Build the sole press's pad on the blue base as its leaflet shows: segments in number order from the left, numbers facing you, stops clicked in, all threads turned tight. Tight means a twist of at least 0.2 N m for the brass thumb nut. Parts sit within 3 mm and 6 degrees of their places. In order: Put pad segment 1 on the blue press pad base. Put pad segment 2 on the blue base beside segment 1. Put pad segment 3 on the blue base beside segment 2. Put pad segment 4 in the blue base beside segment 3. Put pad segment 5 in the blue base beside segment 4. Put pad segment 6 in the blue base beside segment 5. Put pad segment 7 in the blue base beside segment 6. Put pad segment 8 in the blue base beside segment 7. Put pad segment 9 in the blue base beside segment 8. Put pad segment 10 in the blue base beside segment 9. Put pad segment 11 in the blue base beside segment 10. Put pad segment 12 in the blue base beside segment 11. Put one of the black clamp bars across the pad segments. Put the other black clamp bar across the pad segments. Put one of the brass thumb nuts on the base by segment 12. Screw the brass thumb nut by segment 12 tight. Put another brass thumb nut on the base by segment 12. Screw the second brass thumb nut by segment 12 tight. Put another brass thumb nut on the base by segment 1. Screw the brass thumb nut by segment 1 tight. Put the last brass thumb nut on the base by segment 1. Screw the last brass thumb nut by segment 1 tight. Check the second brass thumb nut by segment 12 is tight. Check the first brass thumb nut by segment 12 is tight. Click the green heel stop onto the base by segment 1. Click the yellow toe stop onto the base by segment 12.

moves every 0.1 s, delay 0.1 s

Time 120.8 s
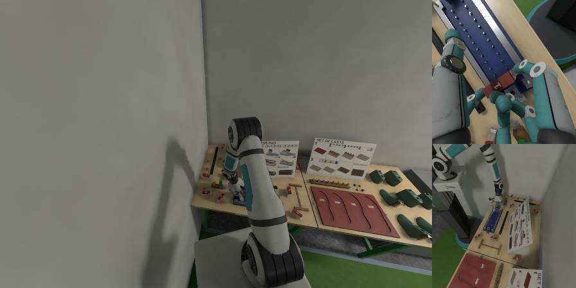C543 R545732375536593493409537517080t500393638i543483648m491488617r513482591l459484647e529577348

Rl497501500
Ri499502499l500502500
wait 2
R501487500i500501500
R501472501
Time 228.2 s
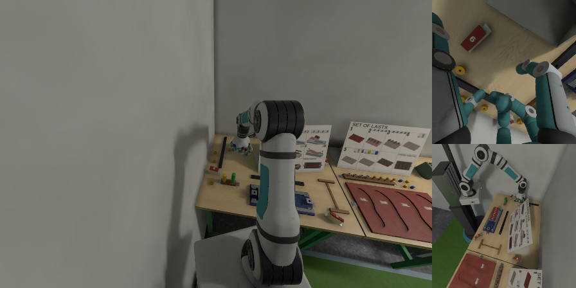C543 R542671415500600499457499410092t500375623i545486647m491487617r513482590l455485647e542551328

R520508542502498500500
R518504530
R513502518501502500500
R507500508
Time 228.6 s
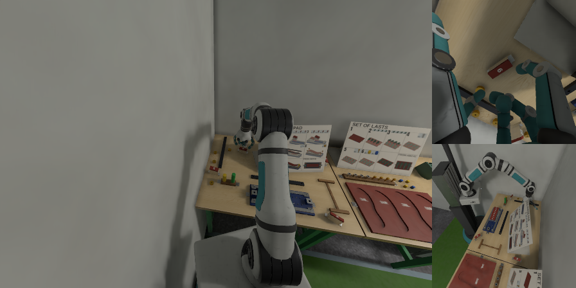C543 R549674431500600499461500408092t500375623i545486647m491487617r513482590l455485647e545564340

hold
R501499499
hold
hold
hold
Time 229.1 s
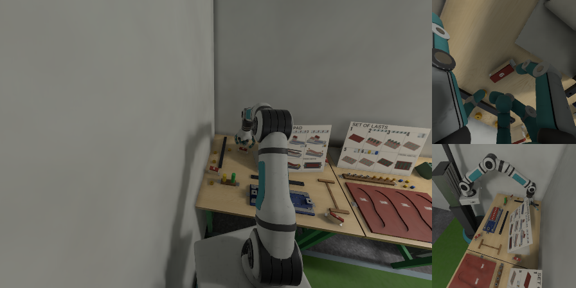C543 R551675432500600500459500409092t500375623i545486647m491487617r513482590l455485647e546565342

R502511499
R503521499
R502523499
R501517499
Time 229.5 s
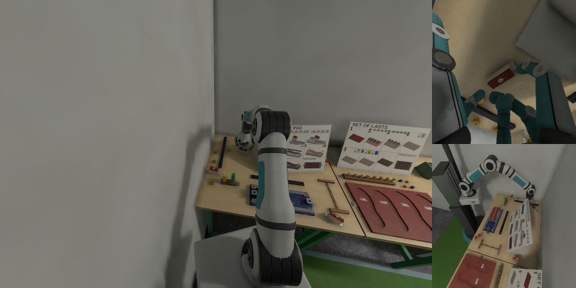C543 R551681432500600500459500409092t500375623i545486647m491487617r513482590l455485647e546567343

R500510499
hold
R500499499
hold
hold
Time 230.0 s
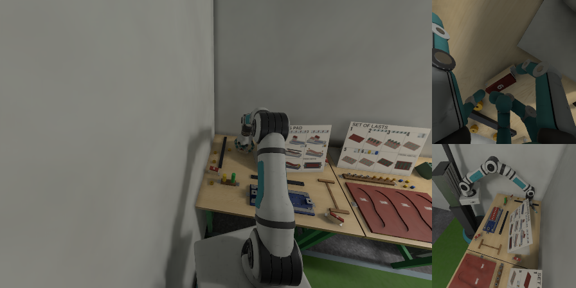C543 R551685432500600500459500409092t500375623i545486647m491487617r513482590l455485647e546570345

hold
R501498499
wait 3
Ri490503500l509503500
hold
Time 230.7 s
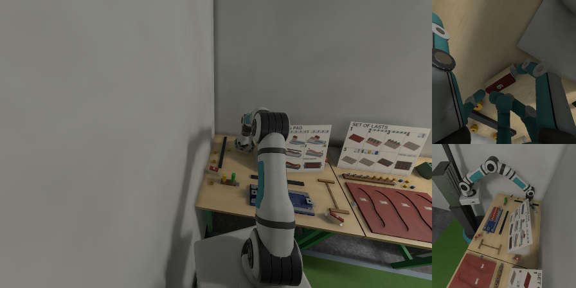C543 R551684432500600500459500409092t500375623i545486647m491487617r513482590l455485647e547569345

Ri490503500l509503500
Ri492502500l508503500
hold
Ri496501500l507503500
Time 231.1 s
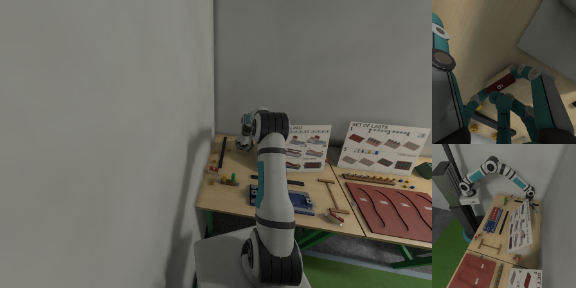C543 R551684432500600500459500409092t500375623i534489647m491487617r513482590l465488647e546569345

Ri493502498l510504498
Ri490502497l512504497
Ri487502496l514504495
Ri485502495l515502495
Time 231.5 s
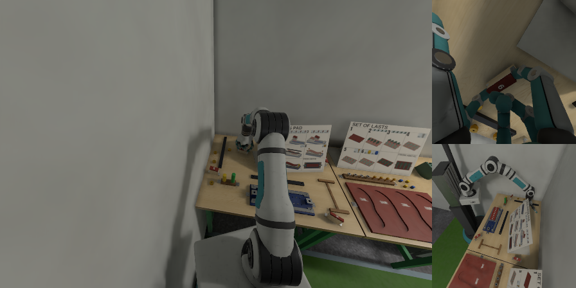C543 R551684432500600500459500409092t500375623i534490648m491487617r513482590l467491648e546569345

Ri484501495l515500495
Rl516498494
R499498497500501500500
R495494491500504500500
R489489484500507500500
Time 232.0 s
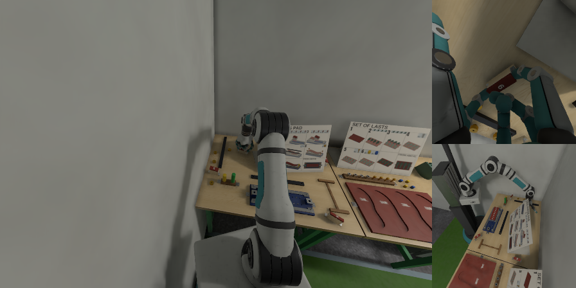C543 R551684432500600500459500409092t500375623i534490648m491487617r513482590l467490647e546569344

R480485472500512500500
R472484461500517500500
R468485454500520500500
R468487451500521500500
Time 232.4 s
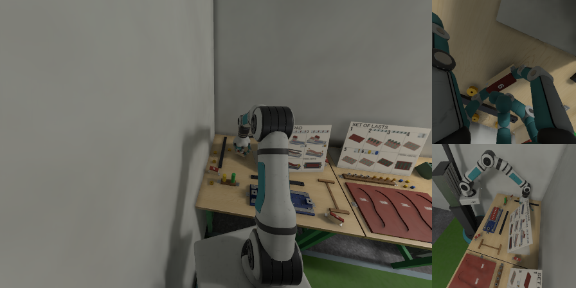C543 R543679420500600500443500418092t500375623i534490648m491487617r513482590l468489647e542559336

R475487449500521500500
R487487448499521500500
R506486449499520501500
R523486452499519501500
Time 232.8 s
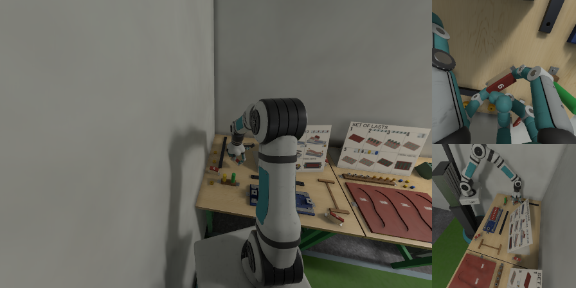C543 R532674398501600501420501440092t500375623i534490648m491487617r513482590l468489647e539546320

R538487458499516500500
R548489464499512500500
R554490470499510500500
R557491474500508500500
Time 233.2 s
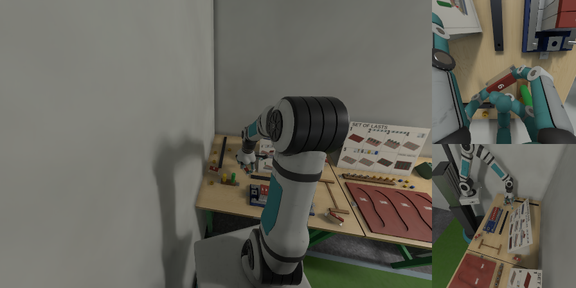C543 R546668380500600501408500462092t500375623i534490648m491487617r513482590l468489647e544537304

R558492475500507500500
R558492476499508499500
R558493475499509499500
R557495473499509499500
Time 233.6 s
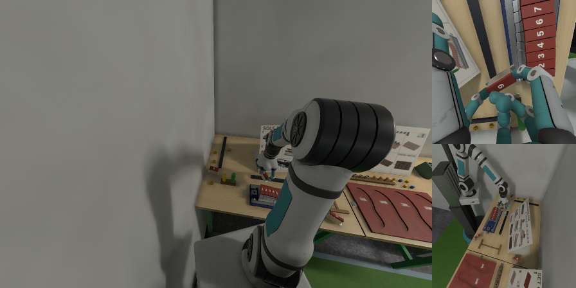C543 R571665369499600501403500474092t500375623i534490648m491487617r513482590l468489647e549535296

R553497471499511499500
R547499470500513499500
R535503471500514499500
R522506475499513499500
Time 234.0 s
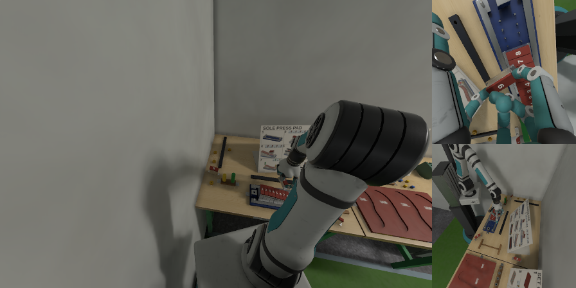C543 R593664357499600501400499491092t500375623i534490648m491487617r513482590l468489647e553534291

R512507482499510499500
R507506488500507499500
R504505491500505499500
R503506492499504499500
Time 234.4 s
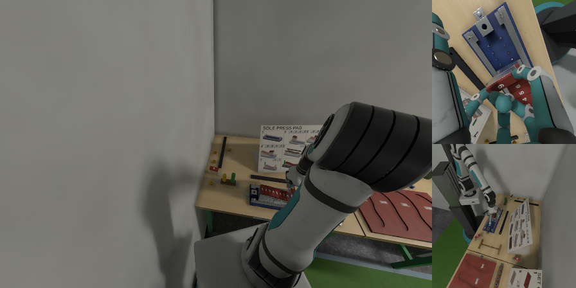C543 R599667348500600501400500507092t500375623i534490648m491487617r513482590l468489647e555534289

R502506494499504500500
R502507494500503500500
R502508494500503500500
R502508495500503500500
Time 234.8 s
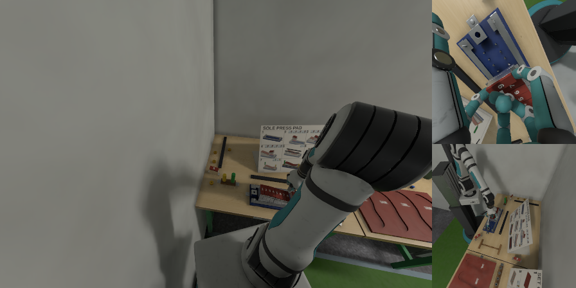C543 R600670345500600500401500513092t500375623i534490648m491487617r513482590l468489647e556535290

R501509497
R500509498500501500500
R500508498
R501507498
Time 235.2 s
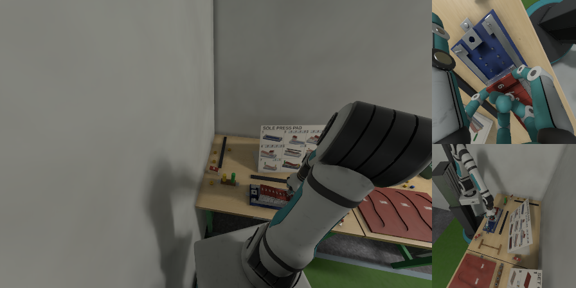C543 R601674344500600500401500516092t500375623i534490648m491487617r513482590l468489647e558535292

R501504499
hold
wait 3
R499500500
R498502501500500501500
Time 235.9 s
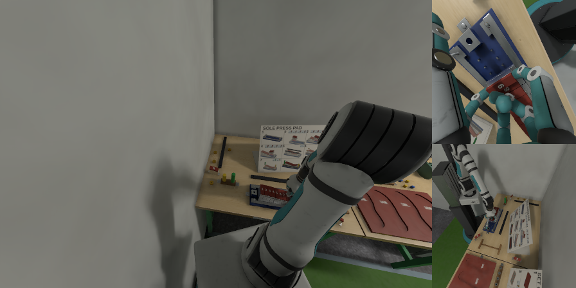C543 R601677343500600500401500516092t500375623i534490648m491487617r513482590l468489647e559536293

R498504502500500502500
R499504502
R499504501
R499504500
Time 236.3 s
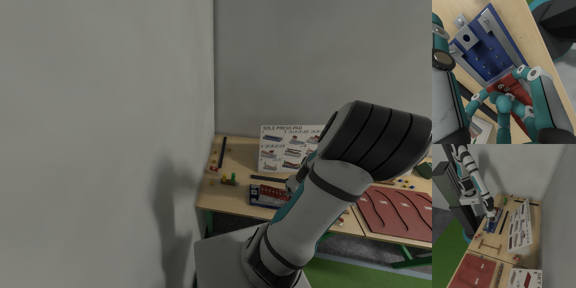C543 R600678344498600500401498516092t500375623i534490648m491487617r513482590l468489647e561537295

R500504499
R500505499
R500506499i495500498l501502500
R500498500i491500497
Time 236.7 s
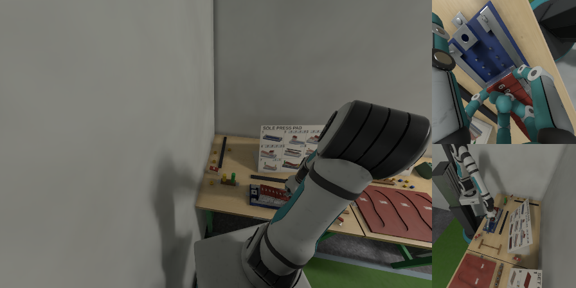C543 R600680345498600500401498516092t500375623i535490648m491487617r513482590l468489647e562537296

Ri488500496l502504499
Ri486500495l506504498
Ri484501495l509503497
Ri485501495l513502495
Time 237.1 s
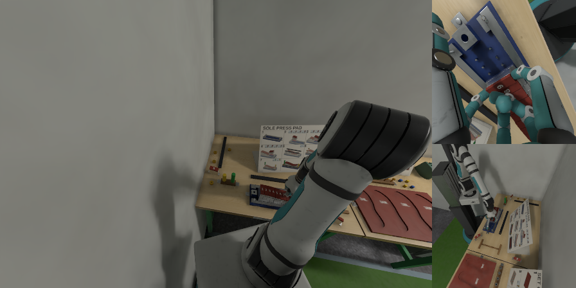C543 R600680344498600500401498516092t500375623i533489647m491487617r513482590l465491648e561537296

hold
hold
R500500501i499501500l505499499
Ri497501500l509498498
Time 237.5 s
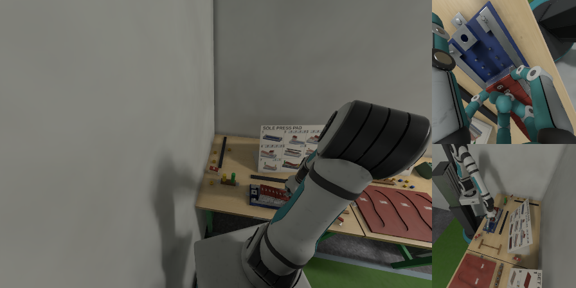C543 R600680344498600500401498517092t500375623i532489647m491487617r513482590l465491647e561537296

Ri496501499l512498497
R500499499i491501498l514499496
R500499498i487501496l514501495
R499500497i484501495l514503495
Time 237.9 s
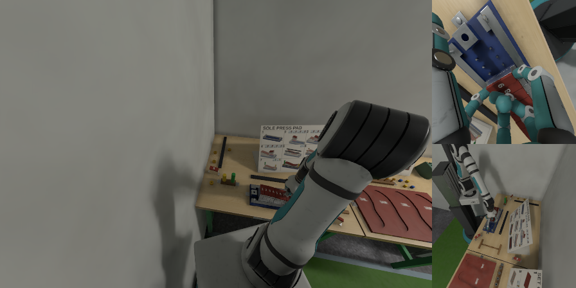C543 R600680344498600500401498516092t500375623i536490648m491487617r513482590l468488647e561537296

R498500499
R499500500
R500500500
R501501500
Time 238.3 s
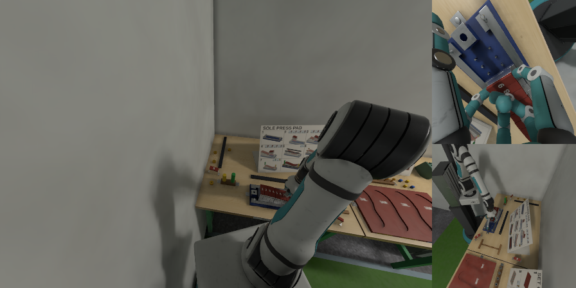C543 R600680344498600500401498516092t500375623i535489648m491487617r513482590l468489647e561537296

R500503500
R500504500
Ri495501498l501501500
R500499500i491501497l501502500
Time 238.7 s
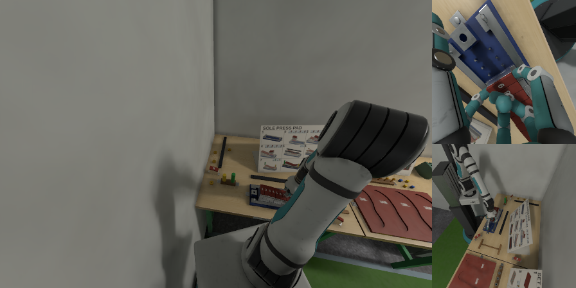C543 R600681345498600500401498516092t500375623i535489648m491487617r513482590l469489647e562537297

Ri488501496l502502499
Ri485501495l504503498
Ri484501495l506503498
Ri484500494l509502497
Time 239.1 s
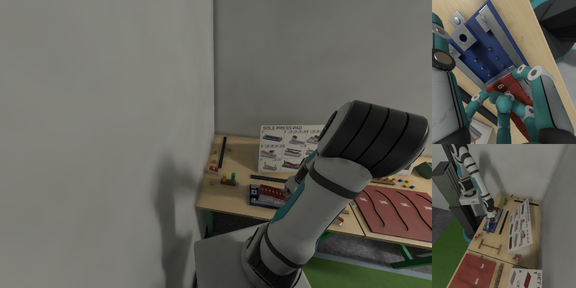C543 R600681344498600500401498516092t500375623i534490647m491487617r513482590l466490647e562537297

hold
Ri510497500l490497500
Rl491497500
Ri510498500l491498499
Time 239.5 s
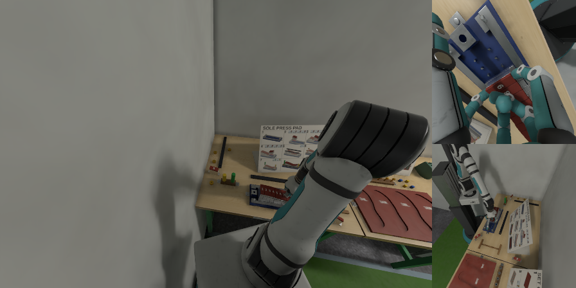C543 R600681344498600500401498517092t500375623i534489647m491487617r513482590l465490647e562537297

R499500499i511497500l491497500
Ri504499500l496498500
Ri501499500l498498500
R500499500
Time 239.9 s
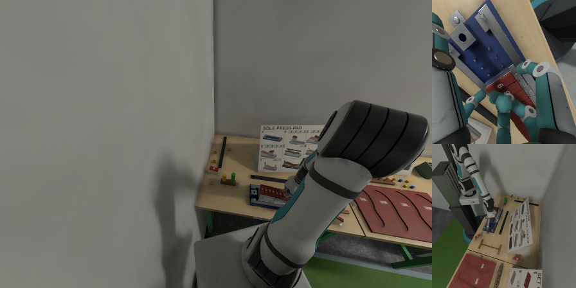C543 R600681344498600500401498516092t500375623i546486647m491487617r513482590l455487647e562537297

hold
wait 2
R500490499
R500480499
R500474499
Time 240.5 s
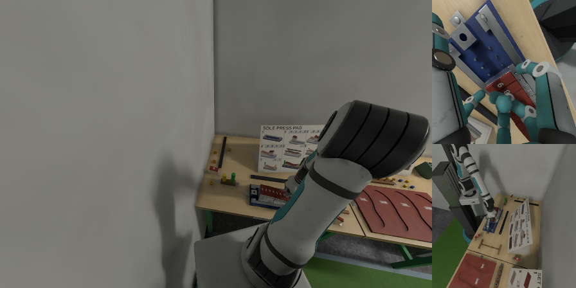C543 R600679344498600500401498516092t500375623i545486647m491487617r513482590l455486647e561537295

R500471500
R500475500
R500483500
R501492500
